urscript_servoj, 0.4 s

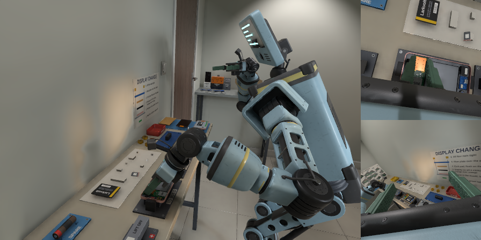R joints 91 23 -21 139 -119 75 35, 416 -36 369, 50 86 -7, 85 -51 -11, 110. L joints -21 53 68 116 -111 74 8, 338 647 49, 56 17 -81, 30 -95 0, 22. Torso joints 372. Base. Camera -43 1112 459, 50 -81 -30, -85 -53 4
servoj([1.5838, 0.4039, -0.3689, 2.4331, -2.0688, 1.3027, 0.6186]) # right
rq_move(0) # right
servoj([-0.3669, 0.9199, 1.1910, 2.0219, -1.9364, 1.2930, 0.1320]) # left
rq_move(205) # left
set_torso([0.372])
set_base([0.000, 0.000, 0.0000])

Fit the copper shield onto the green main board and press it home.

servoj([-0.3668, 0.9192, 1.1890, 2.0215, -1.9374, 1.2913, 0.1318]) # left
rq_move(170) # left
